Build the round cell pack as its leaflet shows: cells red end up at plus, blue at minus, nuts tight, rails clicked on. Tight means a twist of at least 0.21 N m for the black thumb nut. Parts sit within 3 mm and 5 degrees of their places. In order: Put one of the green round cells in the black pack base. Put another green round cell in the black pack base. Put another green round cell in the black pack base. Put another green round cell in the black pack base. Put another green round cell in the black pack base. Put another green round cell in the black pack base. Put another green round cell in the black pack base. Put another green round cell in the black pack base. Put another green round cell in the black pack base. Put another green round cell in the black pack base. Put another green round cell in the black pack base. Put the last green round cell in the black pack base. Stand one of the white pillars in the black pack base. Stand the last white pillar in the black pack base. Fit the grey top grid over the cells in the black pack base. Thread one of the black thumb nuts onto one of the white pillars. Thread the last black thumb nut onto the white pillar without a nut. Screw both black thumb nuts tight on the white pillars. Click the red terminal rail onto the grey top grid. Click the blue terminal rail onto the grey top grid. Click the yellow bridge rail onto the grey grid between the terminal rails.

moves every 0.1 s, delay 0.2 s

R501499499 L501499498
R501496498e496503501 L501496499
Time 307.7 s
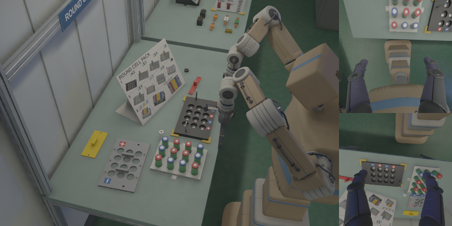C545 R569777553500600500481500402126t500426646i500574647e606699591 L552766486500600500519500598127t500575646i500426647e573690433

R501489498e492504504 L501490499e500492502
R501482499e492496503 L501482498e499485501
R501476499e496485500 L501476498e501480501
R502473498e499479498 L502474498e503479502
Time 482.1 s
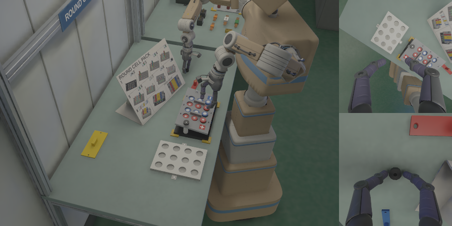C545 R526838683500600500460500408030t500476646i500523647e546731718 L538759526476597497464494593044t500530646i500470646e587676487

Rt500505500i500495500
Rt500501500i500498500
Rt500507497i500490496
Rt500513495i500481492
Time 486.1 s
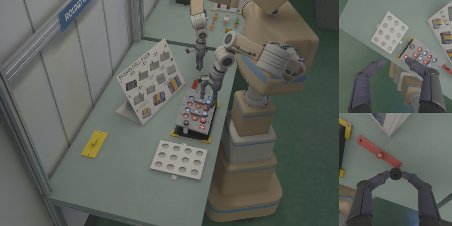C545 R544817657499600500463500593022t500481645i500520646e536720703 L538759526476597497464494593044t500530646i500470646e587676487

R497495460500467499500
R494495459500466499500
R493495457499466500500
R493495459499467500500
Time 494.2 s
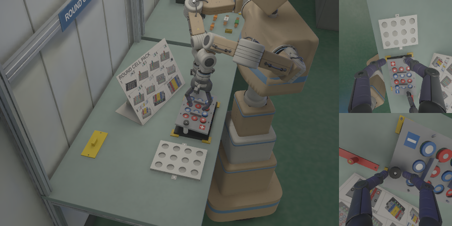C545 R537817612500600500523500403033t500475646i500524646e531720657 L529772531492598484403496524044t500530646i500470646e568682505

R501498500500446500500 L490513507502467501500
R501498501500445500500 L490514507502467500500
R501499501500446500500 L490513507502467500500
R501499501500446500500 L490513507502467501500
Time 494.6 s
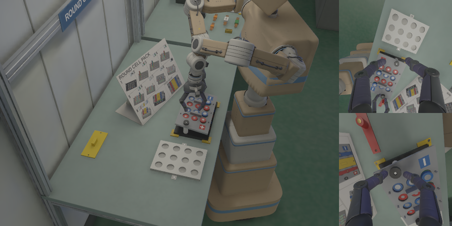C545 R537817612500600500588500452035t500474646i500526646e531716655 L525779534501599485404497473044t500530646i500470646e562687512

R502499500500445500500 L490514507502467502500
R501498500500445500500e503488493 L492514507502467502500
R501498501500446500500 L493514507502467502500
R501498501500446500500 L494514507502467502500e493514507
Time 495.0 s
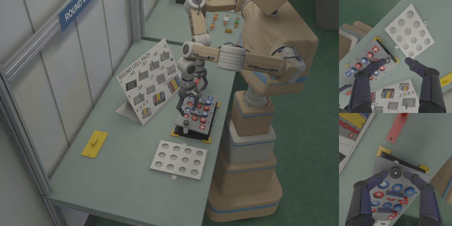C545 R537817612500600500595500531035t500474646i500526646e532711653 L520785537506599490429497430044t500530646i500470646e557695515

R501499501500446500500 L496514508501467502500e495510507
R501499501500445500500e501497498 L497513509501467502500
R501499500500446500500e499501502 L499513509501467502500
R501499501500446499500e499501502 L500514509501467502500
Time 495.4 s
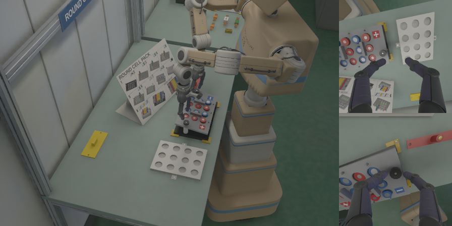C545 R537817613500600500532500595035t500474646i500526646e533708650 L517793541508600496478498402044t500530646i500470646e555701516

R501498500500446499500e500500500 L501514509501467503500
R501498500500445500500e499503501 L503514510501467503500
R501499501499445500500 L505514511500467503500e498513499
R501499501499445500500e499501502 L507514512500466503500e499510499
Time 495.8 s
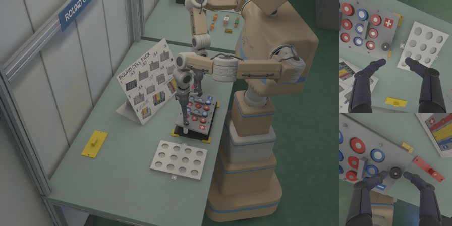C545 R537817612500600501463499593035t500474646i500526646e533708650 L517799544506600500521499402044t500530646i500470646e554708514

R501499501500445500500 L508514512500466502500
R501499501500445500500 L507513512499466502500
R501499500500450500500 L507514511499468502500
R502499501500469500500 L507517509499473502500
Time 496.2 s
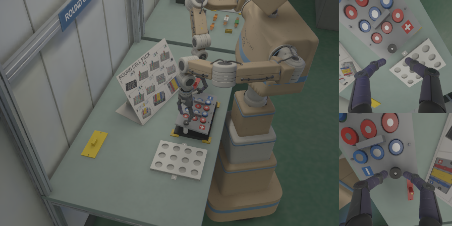C545 R537817612500600500404500527035t500474646i500526646e534706649 L520806550502600500571499429044t500530646i500470646e553714514

R501498501500488500500 L505519507499479502500
L503520505500488501500
L502519503
L502511500
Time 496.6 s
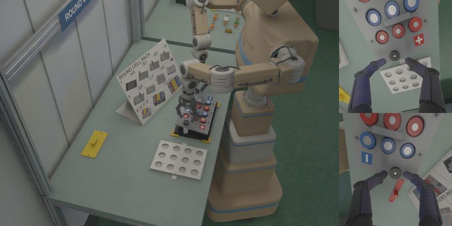C545 R537817612500600501400500507035t500474646i500526646e535705648 L521815552500600500587500450044t500530646i500470646e552721516

hold
hold
L501498501
Rt500505500i500495500 L501499501500501500500t500495500i500505500
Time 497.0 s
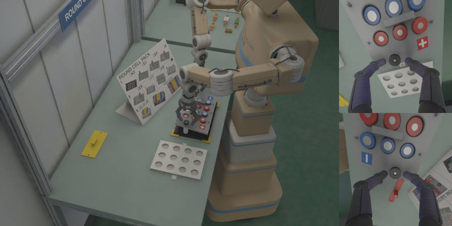C545 R537817612500600501400500508035t500474646i500526646e535705648 L521817552500600500586500450044t500530646i500470646e552723516

R501501501 L501501500500508500500
R501503501t500505500 L502503500500514500500t500495500
R501502500t500505500i500495500 L502501500500511500500t500495500i500505500
Rt500500499i500495500 Lt500495500i500505500
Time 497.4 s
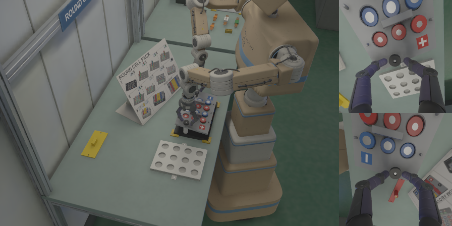C545 R537818613500600501400500508026t500479646i500521646e535706648 L521819552500600500579500439034t500525646i500475646e552724516

Rt500503499i500496499 Lt500495500
R501499501500504500500t500509497i500488496 L501499500500503500500t500495500i500499500
R501499501500522500500t500516495i500481492 L501499500500522501500t500495500i500499500e498493504
R501499500500542500500t500516494i500479491 L501499501500542501500t500497499i500506499
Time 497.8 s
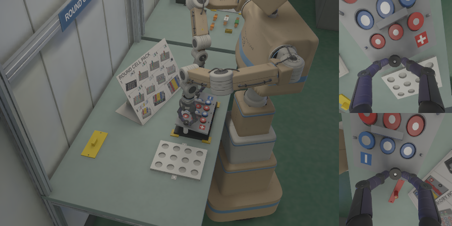C545 R537818613500600501401500510024t500479646i500520647e535706648 L521819552500600500577500436027t500520646i500477647e552723516

R501499500500552501500t500516494i500478491 L501498501500551500500t500492496i500515495
R501499501500553501500 L501498501500551500500t500487494i500523492
R501499501500554500500 L501498501500552500500t500485493i500522491
R501499501500553500500 L501498501500552500500t500484494i500521492e498486509
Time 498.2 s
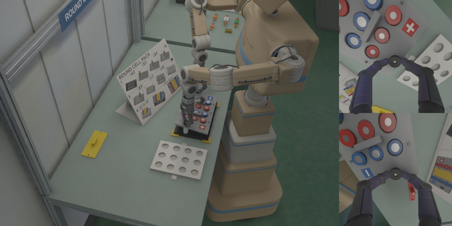C545 R537818612500600500438500579022t500481646i500519646e533710651 L521819552500600500509500400023t500519646i500480646e552719518

R501498501500553501500 L502498501500553500500e499491508
R501498501500552501500 L502497501500551501500
R501499500500553500500 L502498501500551500500t500485494e499500501
R501498500500553500500 L502498501500552500500e500504501
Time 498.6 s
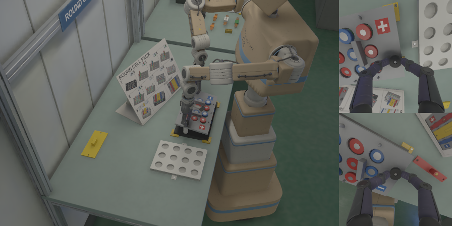C545 R537818612500600500504500600022t500481646i500519646e531715655 L521819552500600500443500418023t500519646i500480646e551715520

R501498501500554500500 L502498501500553500500
R501498501500554501500 L503498501500553500500e500502503
R501499500501554500500 L503498501500552500500
R501498500500553500500e500508502 L503498501500551500500e500502502
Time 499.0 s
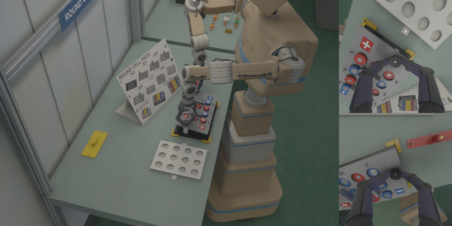C545 R537818612500600500581500559022t500481646i500520646e530721658 L521819552500600500400500492023t500519646i500481646e551715520

R502498501500553501500 L503498501500552500500e500506500
R502499500500554500500 L503498501500553500500
R502498500500554500500e500502500 L504498501500553500500e499500501
R502498500500554500500 L504498501500553500500e500504500
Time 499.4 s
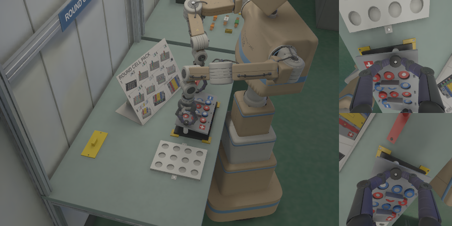C545 R537819613500600500598500483022t500481646i500520646e530725659 L521819552500600500423500564023t500519646i500481646e551715520

R501498500500553500500e500499499 L503498500500553500500e500503502
R501498500500554500500e500498499 L503497500500553500500e500501503
R501498500500553500500e500500499 L503498500500551500500e499500501
R501498500500554500500e500499499 L503498500500552500500t500483493e500502501
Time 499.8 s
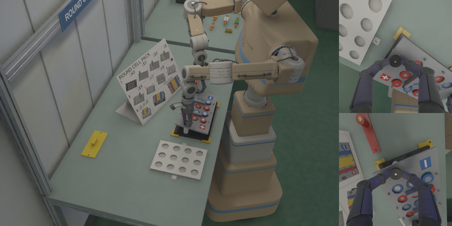C545 R537819613500600500556500417022t500481646i500520646e530724659 L521819552500600500492500600023t500519646i500481646e551715520

R501498500500553500500 L503498500499552500500e499501501
R501498500500552500500e500499499 L503498499500551500500
R501498500500554500500 L503498499500553499500
R501498500500554501500e500503500 L503497499499549500500
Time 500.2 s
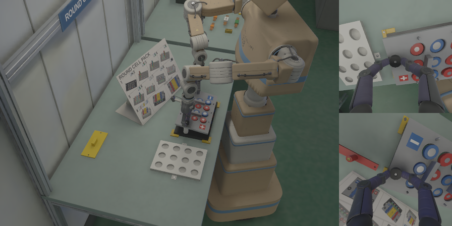C545 R537819613501600500489500401022t500481646i500520646e530724659 L521819552499600500557500582023t500519646i500480646e551714521

R501498500500553501500e500499499 L502497499500529500500
R501498500500550500500 L502497498500511500500
R501498500500532500500
hold
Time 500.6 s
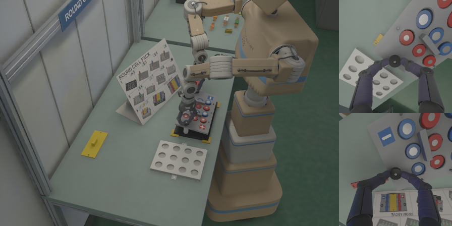C545 R538819613500600500419500442022t500481646i500519646e530725659 L521819552500600500588500547023t500518646i500480646e551711523

R501498500500502500500
hold
Rt500511496i500483493 Lt500488495i500516494
R500497500t500504499i500494498 L502496499t500496499i500506499
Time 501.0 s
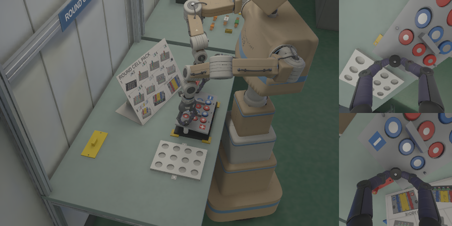C545 R538819613500600500416500445022t500481646i500519646e530726659 L521819552500600500588500547023t500518646i500480646e551711523

R500496500500495500500t500499500i500501500 L502495499500495500500t500501500i500499500
R501496500500476500500t500497500i500503500e500492498 L502496499500476500500t500503500i500497500
R501497500500457500500t500496499i500505500e500487495 L501497499500455500500t500505499i500496499
R501498500500448500500t500495499i500506500 L501498499500447500500t500504500
R501499501500445500500i500504500 L501499500500445500500i500498500
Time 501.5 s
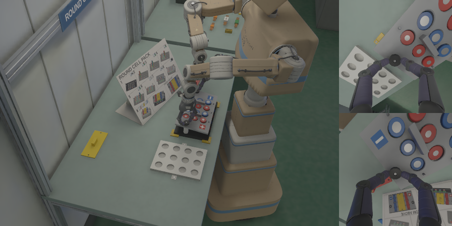C545 R537818612500600500432500427028t500477646i500522647e530723658 L521818552500600500575500566028t500521646i500477647e551712521

R502498501500445500500t500498500i500502500 L501499500500445500500t500502500
R502498501500446500500e501489495 L502499500500445500500t500502500
R501499500500446500500 L502498501500446500500
R501499500500445500500t500501500 L501498500500446500500
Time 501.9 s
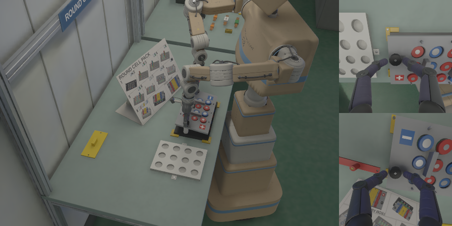C545 R537818613500600500507500400036t500473646i500526647e531718657 L521818552500600500501500600034t500525646i500474646e552718517

R501498501500446500500e502487494 L501499500500446500500
R501499501500446500500 L501499501500446500500
R501499500500445500500 L501499501500445500500
R501498501500446500500 L502499500500446499500e500506501
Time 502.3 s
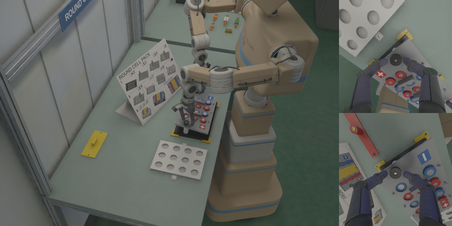C545 R537818613500600500578500437036t500474646i500526647e532713654 L521818552499600500428499569035t500526646i500474647e552723515

R502498501500445500500 L502499500500446499500e499502503
R501499501500446500500 L501498501499446500500e500501503
R501499501500446500500e502495496 L502498501500445500500e498500503
R501498501500446500500e501499499 L502498501500445500500e500501502
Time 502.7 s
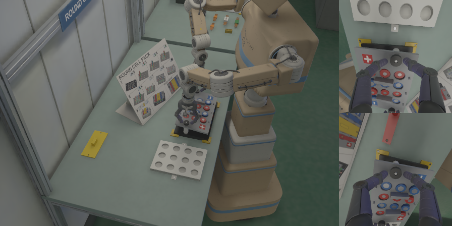C545 R537818612500600500597500524035t500474646i500526647e533709651 L521818552500600500401500484035t500526646i500474647e552725515

R501498500500446500500e499501501 L501499501500446500500e499499503
R501499500500445500500 L501499501500445500500
R501499500500446500500e500501500 L501498500500447500500e500500502
R501499501500446500500 L502499499500446500500e499498502
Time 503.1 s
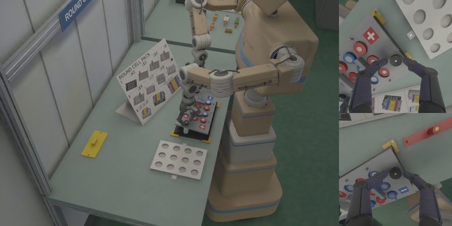C545 R537818612500600500548500588035t500474646i500526647e533708650 L521818552500600500445500417035t500526646i500474647e552725515

R501499501500446500500e499501502 L501498501500445500500e499499503
R501499501500446500500e498504503 L501498501500446500500e498500503
R501499501500445500500e499502502 L502499501500446500500
R501498500500446500500e500501501 L502499500500447500500e500502502
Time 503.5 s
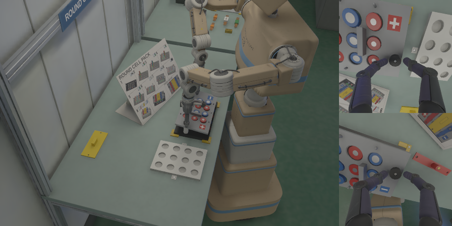C545 R537818612500600500478500598035t500474646i500526647e533709651 L521818552500600500514500401035t500526646i500474647e552724516

R501498500500445500500 L501499500500445500500e500500502
R501499501500446499500 L501498500500446500500e499501502
R501499501500446499500 L502498500500446500500e500501501
R501499500500450500500e503494495 L502498500500450500500e501500501
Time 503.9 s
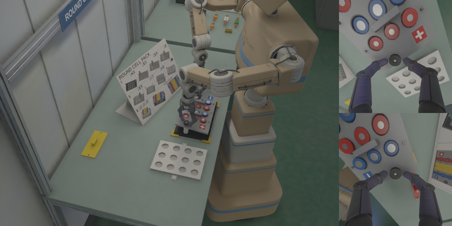C545 R537818612500600500413500550035t500474646i500526647e534707649 L521818552500600500582500443035t500526646i500474647e552725516

R501498500499469500500 L501499501500469500500
L501499501500488500500
hold
hold
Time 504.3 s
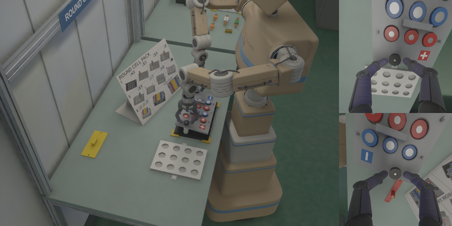C545 R537818612500600500400500494035t500474646i500526647e535705648 L521818552500600500600500497035t500526646i500474647e552725516

R502501501t500504500i500495500 L501500500t500496500i500505500
R502502501 L501502500
R501501501t500504500i500495500 Lt500496500i500505500
Rt500504500i500495500 Lt500496500i500505500
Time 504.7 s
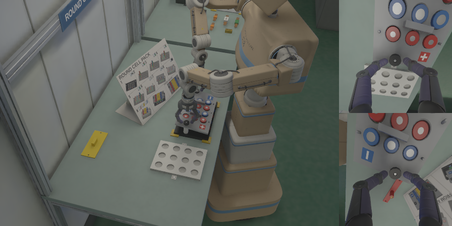C545 R538818612501600500400501494032t500476646i500524647e535706648 L521818552500600500600500497032t500524646i500476647e552726516

Rt500501500i500499500 Lt500496500i500499500
R501499500500503501500t500506498i500491497 L502499500500503501500t500499500i500502499
R501499500500523501500t500511496i500482493 L502499500500522501500t500495498i500511496
R501499500500544500500t500515495i500478491 L501499501500542500500t500490496i500520493e499490505
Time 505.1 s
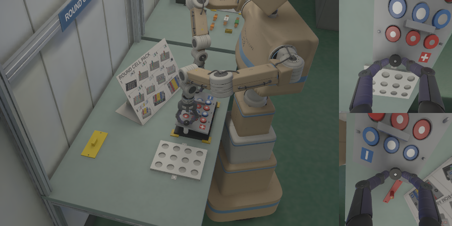C545 R537819613500600500400500495027t500478646i500522647e535706648 L521819552500600500600500497027t500520646i500478647e552726515

R501499501500553500500 L501499502500552500500t500486495i500524491
R501499501500555500500t500514495i500478492 L502498501500554500500t500487495
R501499501500554500500 L503498501500552500500t500486494
R501499501500555500500 L503498501500554500500e499488507
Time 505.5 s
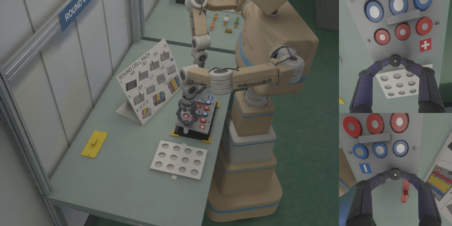C545 R537819612500600500416500555023t500480645i500519646e533710651 L521819552499600500580500440023t500519646i500481646e552721517

R502499501500554500500 L503498501500553500500
R502499500501556500500 L503498501499554500500
R501499500501554501500e498510503 L503498501499552500500
R501499500500554501500 L503498500500553499500e499496505
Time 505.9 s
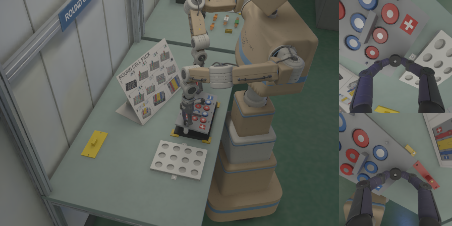C545 R537819613501600500484500599022t500480645i500519646e531716655 L521819552499600500511500401022t500519645i500480646e552716519

R502499500500555500500 L503498500500554499500e499500502
R501499500500554500500 L503498500500552500500e500503501
R501499500500554500500 L503498500500552500500
R501498500500554501500 L503498499499552500500e499501501
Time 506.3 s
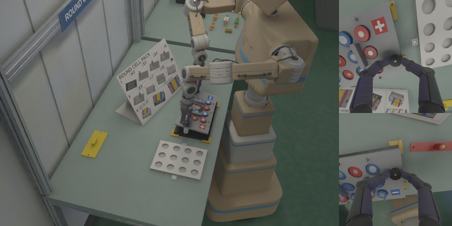C545 R537819613501600500570500572022t500480645i500519646e531720657 L521819552500600500429500430022t500520645i500481646e551715520

R501498500500554501500 L503498499499553500500e499504499
R501499500500555500500 L502498499500553500500
R501499500500555500500e500502499 L502498499500553500500e500501502
R501499500501554500500 L502498499500552500500e499503498
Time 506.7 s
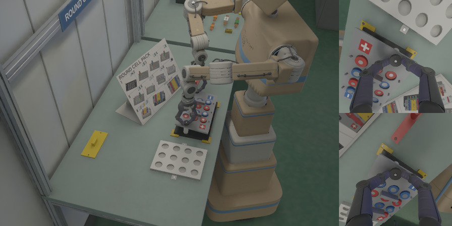C545 R537819613500600500600500498022t500480645i500519647e530725659 L521819552500600500400500502022t500520645i500482646e551715520

R501498500500554500500e500499499 L502498499500552500500e500502501
R501499500500555500500e500499500 L501498499500553501500e500500500
R501499500500555500500 L501497499500553501500e500500499
R501498500500555500500e500500499 L501498500500554500500e499501500
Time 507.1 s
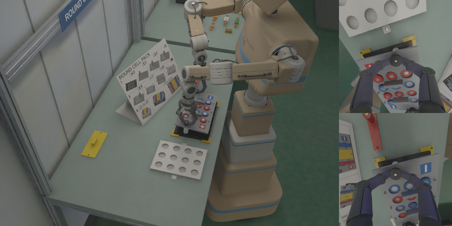C545 R537819613500600500574500433022t500480645i500519646e530725659 L521819552500600500424500565022t500520645i500482646e551715520

R500498500500554500500 L501498500500553500500e500502502
R500499500500555500500e500498499 L501497500500554500500e500500502
R501498500500555500500 L501498500500553500500
R501498501500555501500e500499499 L501498501500553500500e499500502
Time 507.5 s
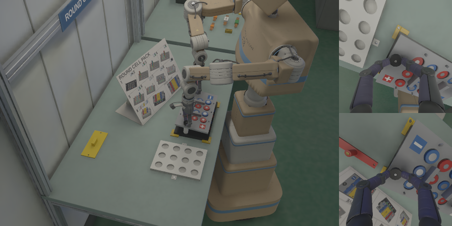C545 R537819612501600500491500400022t500480645i500519646e530725659 L521819552500600500505500600022t500520645i500482646e551715520

R500499501500554501500e500498499 L501497501500553501500
R501498501500551500500 L501498501500549500500
R501498501500531500500 L502497501500530500500
R501499501500511500500 L502497501
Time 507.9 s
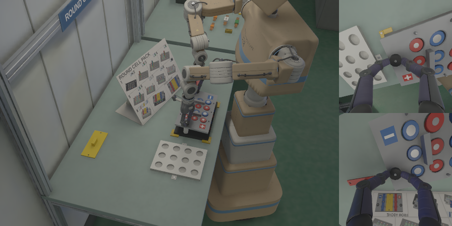C545 R537819612500600500422500438022t500480646i500519646e530726659 L521819552500600500574500568022t500520645i500481646e551713522

R501498501
L502498501500500500500
hold
hold
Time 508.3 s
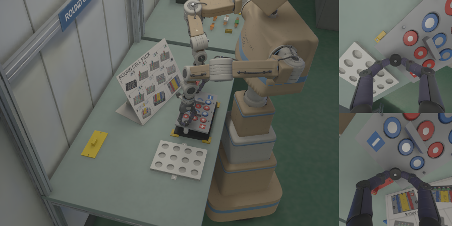C545 R537819612500600500416500446022t500480646i500519647e530726659 L521819552500600500580500561022t500520645i500481646e551713522

Rt500507497i500489496 L502496501t500492498i500511497
R501497501500496500500t500499500i500499500 L502495501500496500500t500501500i500501500
R501497501500477500500t500498500i500502500 L501496501500477500500t500502500i500498500
R501497501500456500500t500496500i500504500e500489496 L501497501500456500500t500504499i500497499
R501498501500448500500t500496500i500504500 L502498500500448500500t500504500i500497499
R502498500500445500500 L501499500500445500500
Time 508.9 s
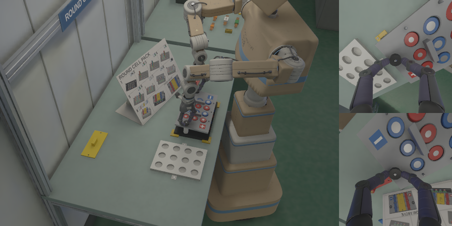C545 R537818612500600500431500428028t500477646i500521647e530724659 L521818552500600500563500577027t500522646i500478647e551714520

R502499500500446500500t500499500i500503500 L501499500500445500500t500501500i500498500
R501499501500446500500e501488495 L502499500500446500500t500501500i500498500
R501499501500446500500 L501499500500446500500
R501498500500445500500 L501499500500446500500
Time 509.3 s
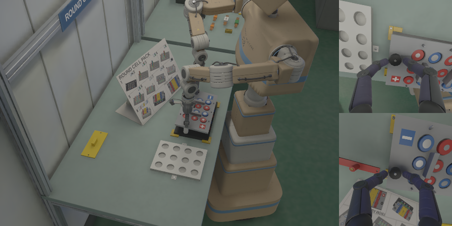C545 R537818612500600500506500400034t500474646i500525647e531719657 L521818552500600500486500599033t500525645i500476646e552720517

R501498500500446499500 L502499501500447500500
R501498501500445500500e503486492 L501498501499445500500
R501499501500446500500 L501498500499446500500e500505502
R501499500500446500500 L502499500500446500500e500502501
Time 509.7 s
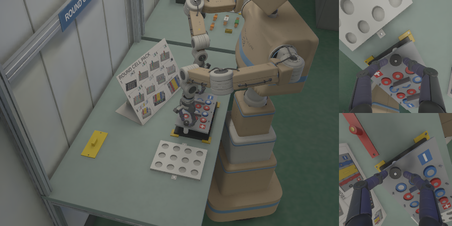C545 R537818612500600500577500437035t500474646i500526647e532714654 L521818552500600500418500557035t500525645i500475646e552725516

R502498500500446500500 L502499500500446500500e500501501
R501498501500446500500 L501498501500446500500e499499503
R501499501500446500500e501497498 L501498501500446500500
R501499501500445500500 L501498501500445500500e500500502
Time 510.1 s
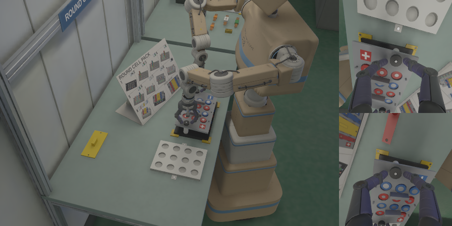C545 R537818612500600500597500523035t500474646i500526647e533709650 L521818552500600500405500470035t500525645i500475646e552725515

R501499501500446500500e499502502 L502499500500445500500e499498503
R501498501500446500500 L502499500500445500500e499500502
R501499501500446500500e499503502 L501499501500446500500e500502502
R501499500500446500500 L501498501500447500500e500501502
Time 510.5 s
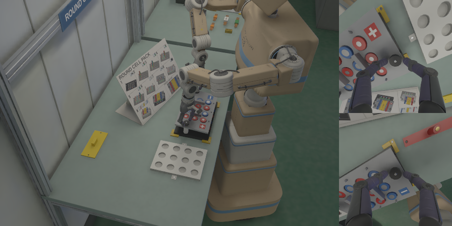C545 R537818613500600500549500587035t500474646i500526647e533708650 L521818552500600500459500409035t500525645i500475646e552725515

R501499500500446500500e499502502 L501498501500446500500e500499503
R501499501500446500500 L502499500500446500500
R501499501500445500500e499501502 L502499500500445500500e500501501
R501498500500446500500e499503503 L501499500500446500500e500500502
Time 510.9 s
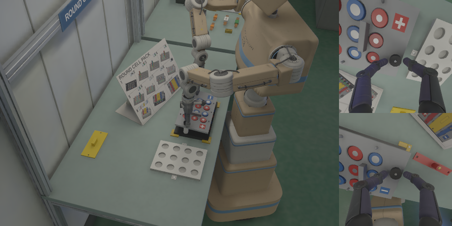C545 R537818612500600500480500598035t500474646i500526647e533709650 L521818552500600500528500404035t500525645i500475646e552726515

R501498501500446499500 L501498501500446500500e499499503
R501499501500445499500e502496497 L501498501500445500500e501499502
R501499500500445500500 L501498500500445500500e500502501
R501499500499450500500 L502499500500450500500
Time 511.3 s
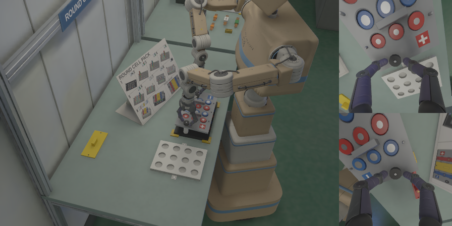C545 R537818613501600501414500551035t500474646i500526647e534708650 L521818552500600500590500455035t500525645i500475646e552725516

R501498501500469500500 L502499500500468500500
R501498501500489500500
hold
hold
